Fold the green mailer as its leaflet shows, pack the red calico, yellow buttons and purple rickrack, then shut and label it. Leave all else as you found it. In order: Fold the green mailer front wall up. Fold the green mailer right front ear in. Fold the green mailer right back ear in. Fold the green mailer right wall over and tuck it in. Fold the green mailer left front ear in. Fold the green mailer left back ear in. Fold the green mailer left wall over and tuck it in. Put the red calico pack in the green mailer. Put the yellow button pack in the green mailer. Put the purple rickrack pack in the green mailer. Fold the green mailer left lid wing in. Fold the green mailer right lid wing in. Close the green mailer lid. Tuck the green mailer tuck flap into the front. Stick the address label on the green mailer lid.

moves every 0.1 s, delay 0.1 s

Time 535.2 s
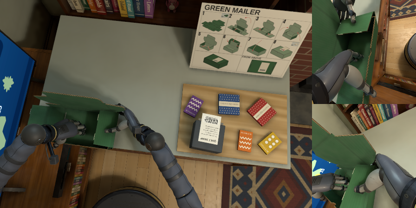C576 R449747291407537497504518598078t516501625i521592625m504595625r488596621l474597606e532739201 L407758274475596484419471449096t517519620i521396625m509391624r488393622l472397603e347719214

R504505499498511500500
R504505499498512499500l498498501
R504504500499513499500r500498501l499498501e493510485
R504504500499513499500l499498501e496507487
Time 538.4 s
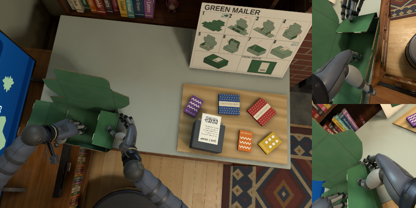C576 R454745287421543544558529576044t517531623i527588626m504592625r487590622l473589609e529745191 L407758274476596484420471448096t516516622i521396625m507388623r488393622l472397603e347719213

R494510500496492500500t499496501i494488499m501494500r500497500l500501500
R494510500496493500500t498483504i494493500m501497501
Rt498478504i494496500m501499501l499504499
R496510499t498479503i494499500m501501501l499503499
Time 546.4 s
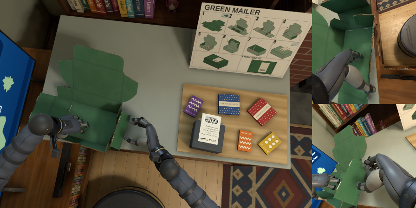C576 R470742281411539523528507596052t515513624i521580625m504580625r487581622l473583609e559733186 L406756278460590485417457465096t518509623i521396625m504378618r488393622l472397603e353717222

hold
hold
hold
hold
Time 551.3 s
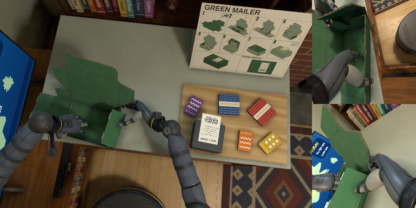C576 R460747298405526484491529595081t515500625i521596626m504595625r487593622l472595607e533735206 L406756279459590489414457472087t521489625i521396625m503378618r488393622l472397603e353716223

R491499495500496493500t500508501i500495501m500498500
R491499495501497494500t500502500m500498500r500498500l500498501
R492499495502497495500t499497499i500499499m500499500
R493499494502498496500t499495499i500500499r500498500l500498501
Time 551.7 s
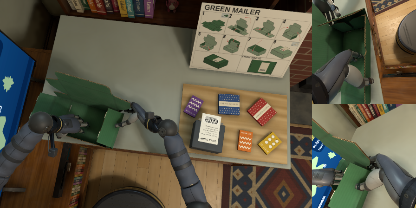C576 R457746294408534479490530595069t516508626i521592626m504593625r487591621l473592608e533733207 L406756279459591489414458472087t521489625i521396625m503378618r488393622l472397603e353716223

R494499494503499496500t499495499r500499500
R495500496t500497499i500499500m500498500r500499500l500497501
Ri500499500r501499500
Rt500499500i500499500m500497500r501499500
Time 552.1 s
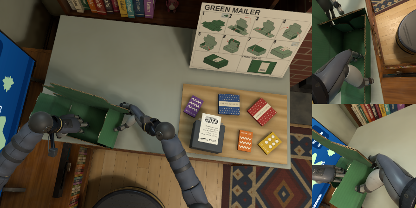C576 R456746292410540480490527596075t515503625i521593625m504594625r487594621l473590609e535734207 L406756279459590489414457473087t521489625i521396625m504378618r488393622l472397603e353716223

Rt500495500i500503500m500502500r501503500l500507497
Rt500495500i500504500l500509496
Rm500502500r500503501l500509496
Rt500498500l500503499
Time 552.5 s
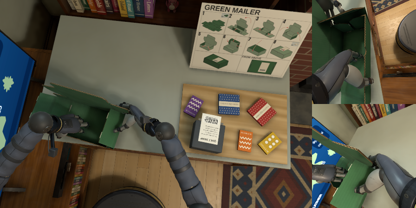C576 R456745292410539479490527596083t515499625i521596625m504597625r488597621l473597606e535734206 L406756279459590489414457472087t521489625i521396625m503378618r488393622l472397603e353716223

Rt500498500l500499501
R498503503i500499500m501499501l500498501
R497504503500501501500m501498501r500499500
R496504502501503502500
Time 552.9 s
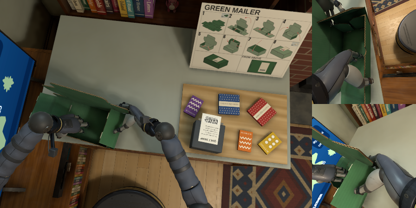C576 R455745292410539479490527596086t515496624i521596625m504598625r487598622l473597606e535734206 L406756279459590489414457472087t521489625i521396625m503378618r488393622l472397603e354716223

R495504502501503502500t500501500
R495504502500503501500m500498500r500499500
R495504502500503501500
R496504502501503501500m500498500
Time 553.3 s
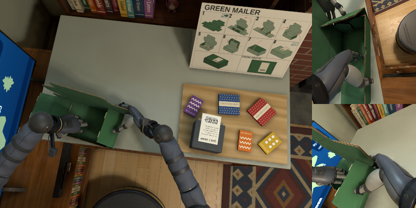C576 R454746292409537484493525597085t515497624i521596625m505597625r488597622l473597606e534735205 L406756279459590489414457472087t521489625i521396625m503378618r488393622l472397603e354716223

R496505502501503502500t499501500m499498500r500499500
R496505502500503502500
R496505502500503502500t499502500m499498500r500498500
R496505501500503501500
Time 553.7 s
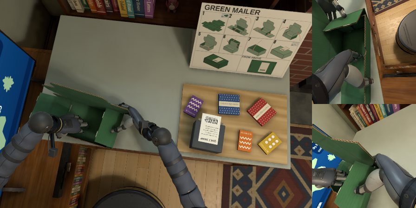C576 R453746292407535489497524597084t516497624i521596625m504596625r488597622l473597606e533737203 L406756279459590489414457472087t521489625i521396625m503378618r488393622l472397603e354716223

R496506501500503501500m500498500
R496506502500503502500t498501500
R496506502500503502500
R496506501500503501500
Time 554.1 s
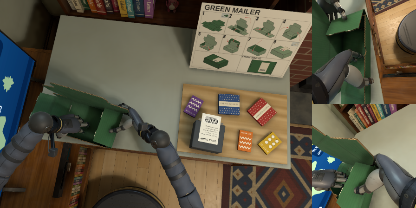C576 R452747292406533493501522597083t516498624i521596625m504596625r488597621l473597606e533739201 L406756279459590489414457472087t521489625i521396625m503378618r488393622l472397603e354716223

R496506501500503501500
R497506501499503501500
R497505502499504500500t497501500
R497505502499504499500
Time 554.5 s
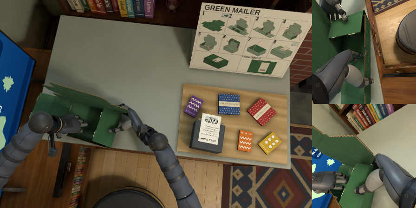C576 R452748292405531497505522597083t516498624i521596625m504596625r488597621l473597606e532740199 L406756279459590489414457472087t521489625i521396625m503378618r488393622l472397603e354716223

R498506501499503499500
R498506501498503499500
R497507502498504499500r499498500
R497507502499504498500t496501500
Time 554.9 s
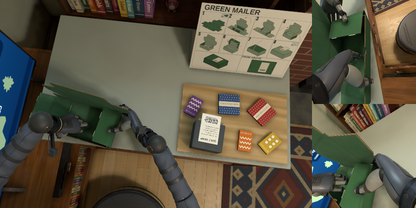C576 R452748292405532502510523597083t516497624i521596625m504596625r488597621l473597606e531742197 L406756279459590489414457472087t521489625i521396625m503378618r488393622l472397603e354716223

R497506501499503498500t496502500
R497507501499503498500t495503500e499502497
R497507502499504499500l500499501e501501498
R498508502499504498500m500500501e502501498
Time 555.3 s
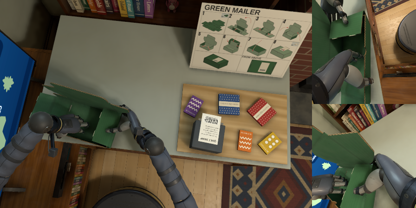C576 R451748292406534506514523596084t517496624i521596625m504595625r487597621l473598606e530742196 L406756279459590489414457472087t520489625i521396625m503378618r488393622l472397603e354716223

R498508501499504498500t494505500e501501498
R497508501499504498500m500501500l499499500e499502497
R497508501499504498500t493506501r500498501
R497508501499504497500t493507501
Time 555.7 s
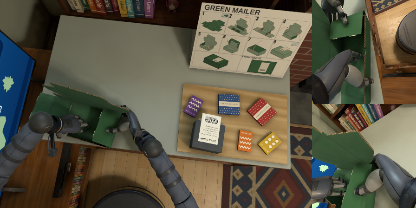C576 R451749293407535511520524595086t517495624i521596625m504596626r487597621l473597606e531742196 L406756279459590489414457472087t520489625i521396625m503378618r488393622l472397603e354716223

R497508502499504497500t492508501l498500500
R496509502499504497500
R497509501499504497500t491509501l497501500e496503497
R497510501499504497500t491510501e499502498
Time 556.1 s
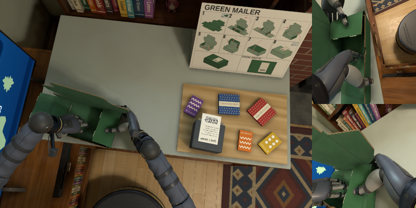C576 R451749293408537514524524594086t517494624i521596625m504596625r487596622l473596606e529743195 L406756279459590489414457472087t520489625i521396625m503378618r488393622l472397603e354716223

R497510502499504497500t490510501r500498500e499501498
R497510502499504497500t490511501e496503497
R497510502499504497500t489511500l501500500e493505495
Rt489512500e493505495
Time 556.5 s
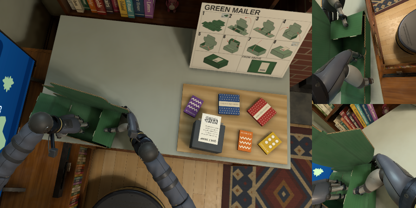C576 R451749293410539518529525592086t518495624i521596625m504596625r488597622l471597606e530743195 L406756279459590489414457472087t520489625i521396625m503378618r488393622l472397603e354716223

R497511503500503497500t488512500
Rr499496500l501500500
R498511502500501498500t487513500
Rr499496500
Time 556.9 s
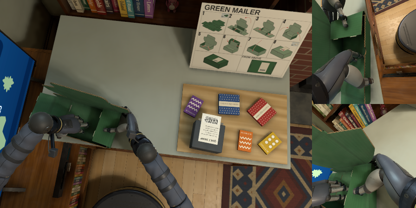C576 R451749293410539520531525592085t517495624i521596625m504596625r488598622l472597606e528744195 L406756279459590489414457472087t520489625i521396625m503378618r488393622l472397603e354716223

Rt487514500
Rt486514500r499495500
R498511503500503498500
R498511503500504498500t485515500
R498511502501505498500r499494501e493505493
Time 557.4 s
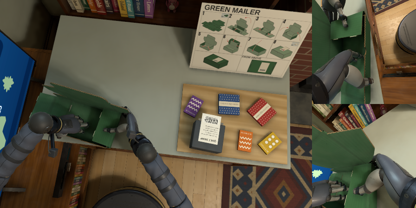C576 R451749293410539521532525591085t517496624i521596625m504596625r488598621l472597606e528744194 L406756279459590489414457472087t520489625i521396625m503378618r488393622l472397603e354716223

R498511503501506497500t485516500e494505493
R498512503501506497500e494505493
R498512503501506498500e494505493
R498513503501506498500t485517500r500494501e492506492
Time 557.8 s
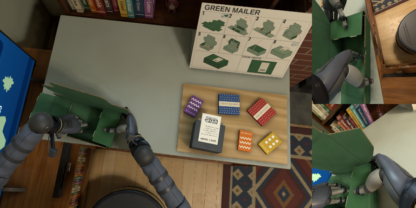C576 R451749293411538526537524590085t516496624i521596625m504596625r487597621l472597606e527745193 L406756279459590489414457472087t520489625i521396625m503378618r488393622l472397603e354716223

R498513502501507497500e488507491
R498513502500507497500t485518500r500493501e486508490
R498513503500506497500r500493500
R498513503501506497500t484518499
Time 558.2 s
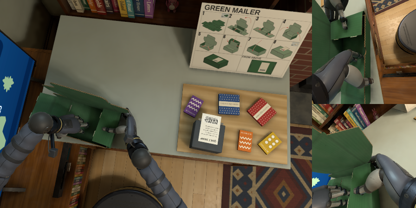C576 R451749293413537533543524587084t516497624i521596625m504596625r488598622l472597606e524746191 L406756279459590489414457472087t520489625i521396625m503378618r488393622l472397603e354716223

R498513503501507497500e489505492
R499511502500506497500t490512499e493503494
R500510502499506498500t492509499r498493501e494503496
R500511502499506498500t494507499e494503496
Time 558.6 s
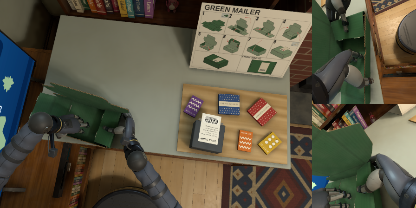C576 R450750293416538539550521584077t509504625i521596625m504596625r489597621l472597606e521748189 L406756279459590489414457472087t520488625i521396625m503378618r488393622l472397603e353716223

R500511502500506498500t495505500e495502496
Rt496504500r497493501
Rt497502500
Rt498501500
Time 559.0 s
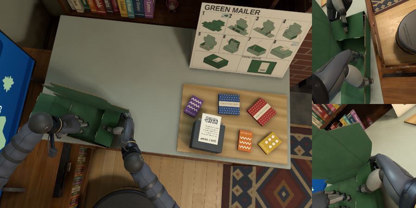C576 R450750294419538544554520582076t509505625i521596625m504596625r489596622l472597606e520748189 L406756279459590489414457472087t520488625i521396625m503378618r488393622l472397603e353716223

Rt498500500
Rt498499500
Rt498498500
Rt498498499r497494500
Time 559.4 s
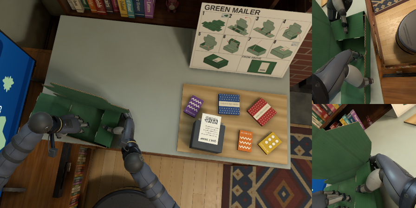C576 R450751294419539545554520582078t512503625i521596625m504596625r488596622l472597606e520748189 L406756279459590489414457472087t521489625i521396625m503378618r488393622l472397603e353716223

Rt498497499
Rt498497499
Rt498497499r498495500
Rt498497499
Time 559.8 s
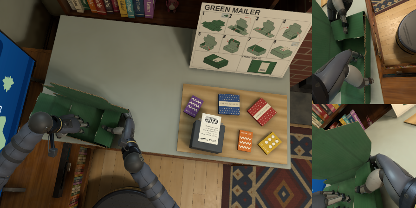C576 R450751294419539545555520581080t514501625i521596625m504596625r487595622l472597606e520748189 L406756279459590489414457472087t521489625i521396625m503378618r488393622l472397603e353716223

Rt497497499
Rt497496500r498496500
R500506501498501500500
R500506501498502500500r499496501
R501506500498505499500e495502497
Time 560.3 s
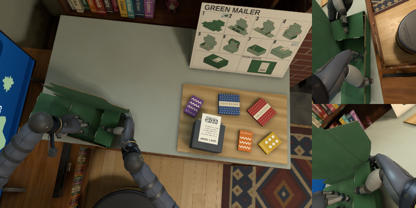C576 R450751294420539545555520581084t515497624i521596625m504596625r487596621l472597606e520748188 L406756279459590489414457472087t521489625i521396625m503378618r488393622l472397603e353716223

R502506500499507498500e494503496
R502506500499509498500e492503495
R503505500499510499500t496501499e491503495
R503504499499510498500e494501498
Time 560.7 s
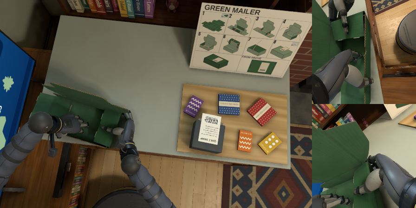C576 R451751294424540551562519576086t516495624i521596625m504596625r487597622l472597606e517749187 L406756279459591489414458472087t521489625i521396625m503378618r488393622l472397603e353716223

R502504499499510497500t496504500e496500500
R502503499499511497500t495504500r501497500e495499502
R503503498500512497500t495505500r501502499e493500502
R503502498500513496500r501504499
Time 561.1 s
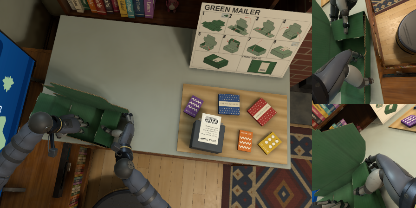C576 R452751293432542560571518568087t516494624i521596625m504597625r486592622l472597606e515749187 L406756279459590489414457472087t521489625i521396625m503378618r488393622l472397603e353716223

R502502498500513496500t495505501
R502503499500512496500t495505501e485501498
R502504500500509496500e493499503
R502504502500505497500t496505500e498498504
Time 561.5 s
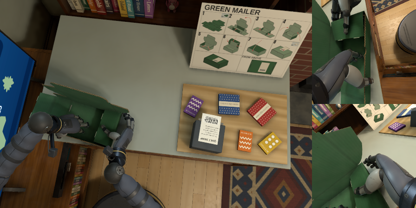C576 R454751291447544572584514553085t515496624i521596625m504596625r487596621l472597606e509750186 L406756279459591489414458472087t521488625i521396625m503378618r488393622l472397603e354716223

Rt496506500e500499502
R501505503500501499500
hold
Rt496506501
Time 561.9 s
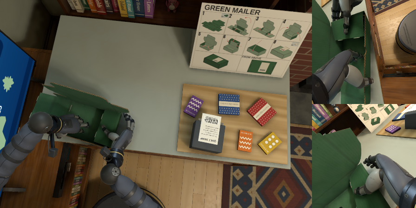C576 R454750291451544575586513549085t515496624i521596625m504596625r487596621l472597606e508750187 L406756279459590489414457472087t521488625i521396625m503378618r488393622l472397603e354716223

R501504503500501498500t498510501i500494500m500494500r500493500l500495502
R499502501501502493500t500515501i500487500m500488500r500487500l500489503e504497508
R497500499502503488500t500513500m500488500r500487500e505494514
R497498498503504484500t499511500i500488500m500488500r500489500l500491501
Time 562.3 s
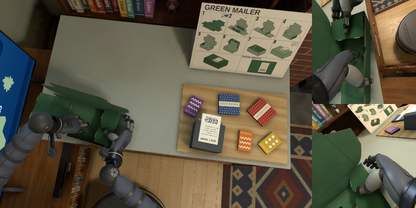C576 R453750290453545576587509548075t516501625i521590625m504591625r487590621l472592608e509749188 L406756279459590489414457472087t521488625i521396625m503378618r488393622l472397603e354716223

R496497497503503482500t498511500i500501500m500495500r500495500l500494500e500493514
R494496497504502482500m500495500r500496500l500495500e502491517
R493497497504501482500t497505500i500496500m500499500e501493514
R493498497504499481500t497504499i500493500m500497499r500497500l500497500e500496509
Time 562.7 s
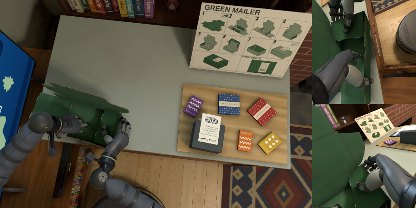C576 R452748288468550581589486544057t519511625i521586625m504581626r487580621l472582609e509746194 L406756279459590489414457472087t521488625i521396625m503378618r488393622l472397603e354716223

R492498497503496481500e501497506
R492499497503496482500t496504499i500494500m500494499r500496500l500495500e503496505
R493499497502495483500r500496500
R493500497499491485500t496504500i500495500m500497500r500502500l500502500
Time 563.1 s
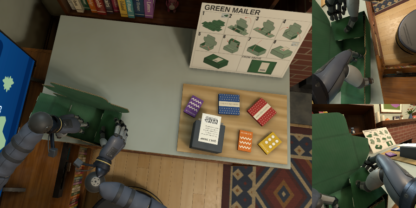C576 R450746285479552583580460545046t519517624i521579625m504578625r487577621l472578609e509744197 L406756279459590489414457472087t521488625i521396625m503378618r488393622l472397603e353716223

R494502498495488487500t496497501i500499500m500501501
R495502499494488489500t495494501i500501500
R497502501496493494500t494492501
R498503502498497498500t493491501
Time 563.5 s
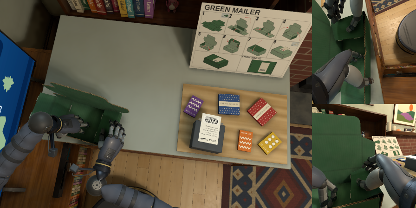C576 R447745283479559578564448557040t519522624i521576625m504577625r487578621l472580609e514743199 L406756279459590489414457472087t521489625i521396625m503378618r488393622l472397603e353716223

Rt493490500
Rt493490500
R500502503t493490500 L499502503500500500500
Rt493490500
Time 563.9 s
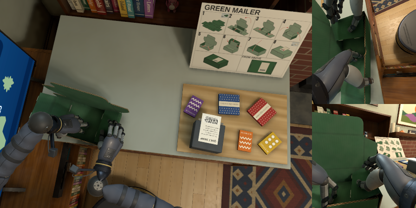C576 R447745283478560577561448559044t517519624i521578625m504577626r487578621l472580609e515743200 L406756279459590489414457472087t521488625i521396625m503378618r488393622l472397603e353716223

Rt493491500
Lt499496500
R501503500t494492500
R500504500499499499500 L500506498497501504500
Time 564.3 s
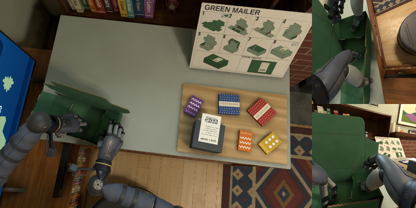C576 R447744284478561576561448559047t515516625i521578625m504577626r487578621l472580609e515743200 L406756280461591490413460472086t520487625i521396625m505377620r488393622l472397603e353716222

R500506498497497497500t494493499 L498514496494501508500
R501506498495494496500 L497518494493501510500t499498500
R500506501491490495500 L496519494494501509500t499497500
R499505504489487494500
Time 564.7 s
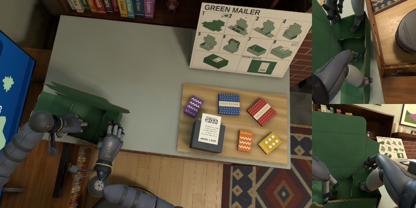C576 R446745282476564573557448564048t516515624i521578625m504577626r487578621l472580609e516742200 L406755279457590489414456473084t520486625i521396625m502377618r488393622l472397603e354716224

R498504504488486493500
R497505504488487492500t493495500
R497505506487487492500r500497500e511487515
R497504506487487492500t496499500e510485517
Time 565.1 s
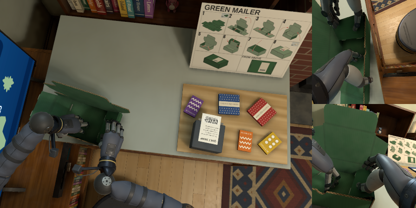C576 R445746282471576558539454580051t513511624i521578625m504577626r487580621l472580609e522739203 L406755279458590490414457472083t520485625i521396625m502378618r488393622l472397603e354716223

R497504506487488492500t498501500r500498501e507485517
R496505506487488492500t498502500
R494506507486489491500t498503500
R493508507486489492500t498503500r502501502
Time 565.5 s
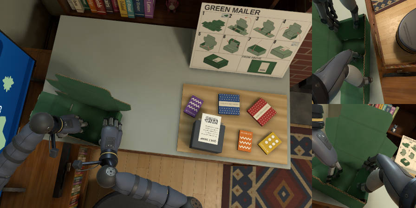C576 R445746282473588539519465592051t513512625i521578625m504577626r486577621l472580609e525733210 L406755279458590490414457472083t520485625i521396625m501378618r488393622l472397603e354716223

R496504507489491493500t499502500r501501500 Lt499498500
R498502505492493495500t500501500 Lt499498500
Rt500501500
hold
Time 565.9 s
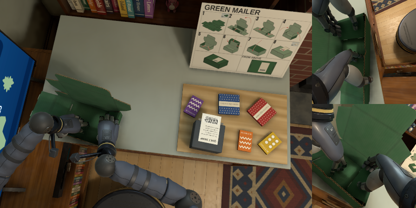C576 R443748283479596521504480598047t514515625i521578625m504577626r488578622l472580609e523728216 L406756279458590490414457472083t520484625i521396625m502378618r488393622l472397603e354716223

Rt499501499r499500500
hold
Rt499501499
hold
